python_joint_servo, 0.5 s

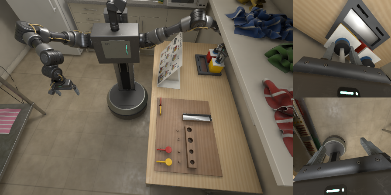R joints 136 33 -128 103 -73 35 152, 512 -300 154, 0 0 -100, 0 -100 0, 110. L joints -21 132 -85 65 38 60 -124, 189 843 137, 0 0 -100, -95 -32 0, 44. Torso joints 613. Base. Camera 1076 177 949, -54 4 -84, 5 100 2
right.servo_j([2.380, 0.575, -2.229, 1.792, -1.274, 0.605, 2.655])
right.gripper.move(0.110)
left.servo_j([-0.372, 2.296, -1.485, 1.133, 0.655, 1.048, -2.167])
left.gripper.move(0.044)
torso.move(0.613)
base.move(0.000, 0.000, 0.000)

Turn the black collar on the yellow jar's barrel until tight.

left.servo_j([-0.368, 2.300, -1.477, 1.143, 0.628, 1.048, -2.121])
left.gripper.move(0.054)
